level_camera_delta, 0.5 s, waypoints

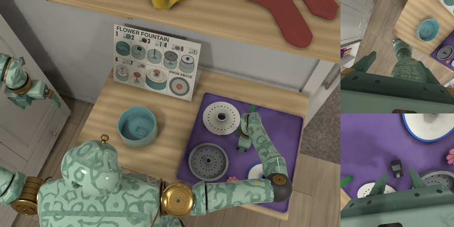R 245 1339 520, 0 100 0, -33 0 -94, 58. L -483 911 504, 1 100 0, 100 -1 -1, 110. Base. Camera 2279, -5 89 45, 100 6 0

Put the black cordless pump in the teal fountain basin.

R499526500500501500500 L501500500500501500500 B500500500
